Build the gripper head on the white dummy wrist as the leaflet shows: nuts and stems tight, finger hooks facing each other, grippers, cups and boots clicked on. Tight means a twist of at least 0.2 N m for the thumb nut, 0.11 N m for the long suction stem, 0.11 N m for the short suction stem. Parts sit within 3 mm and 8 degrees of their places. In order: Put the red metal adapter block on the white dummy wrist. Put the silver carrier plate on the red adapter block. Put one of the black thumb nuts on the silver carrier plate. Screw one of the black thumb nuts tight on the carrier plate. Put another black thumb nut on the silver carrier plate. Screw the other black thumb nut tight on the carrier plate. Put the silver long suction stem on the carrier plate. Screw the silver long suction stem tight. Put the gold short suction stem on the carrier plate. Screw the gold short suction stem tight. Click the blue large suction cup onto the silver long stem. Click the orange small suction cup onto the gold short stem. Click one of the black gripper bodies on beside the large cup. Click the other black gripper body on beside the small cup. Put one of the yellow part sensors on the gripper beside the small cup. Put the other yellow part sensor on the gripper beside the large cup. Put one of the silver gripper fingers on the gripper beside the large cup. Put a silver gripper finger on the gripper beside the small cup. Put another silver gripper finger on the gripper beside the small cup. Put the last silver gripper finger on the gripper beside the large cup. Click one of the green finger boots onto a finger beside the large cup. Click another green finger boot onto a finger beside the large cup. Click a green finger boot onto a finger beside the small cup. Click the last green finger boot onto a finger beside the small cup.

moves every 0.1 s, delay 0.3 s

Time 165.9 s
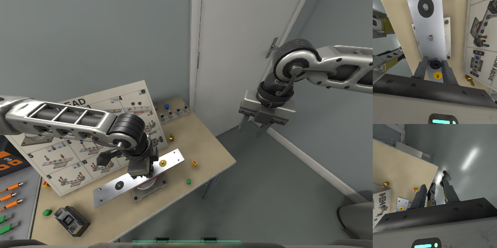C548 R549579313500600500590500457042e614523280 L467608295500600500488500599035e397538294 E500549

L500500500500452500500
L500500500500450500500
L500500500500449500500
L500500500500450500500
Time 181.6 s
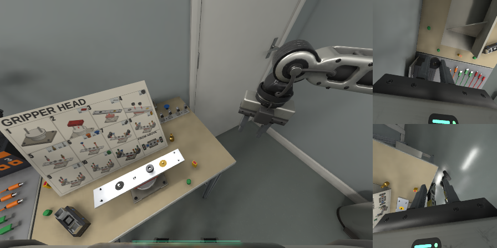C548 R549580313500600500590500457042e614523280 L352566322515598509550501413024e370527252 E500549

L514484495
hold
hold
hold
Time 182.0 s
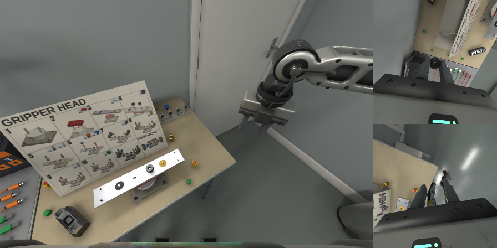C548 R549579313500600500590500457042e613523280 L361551318514598510555500416024e370526249 E500549

R500498500 L515504495500502500500
L530508490500504500500
L541512486500505500500
L546514484500506500500
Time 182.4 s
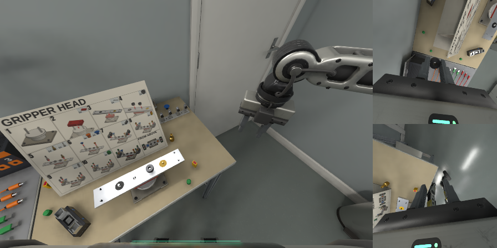C548 R549579313500600500590500457042e614523280 L363551318515598509554500416024e370526248 E500549

L548515483500507499500
L549514483500508499500
L549515483500509499500
L549515482500510499500
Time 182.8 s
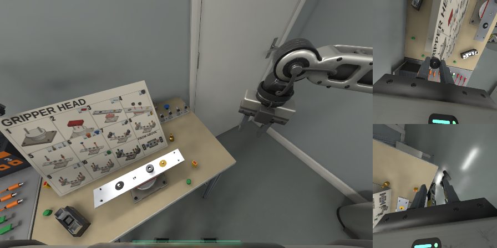C548 R549579313500600500590500457042e614523280 L380556311515599508547500412024e369527240 E500549

L549515482500510499500
L549515483500510499500
L550515486500510499500
L550515489500510500500
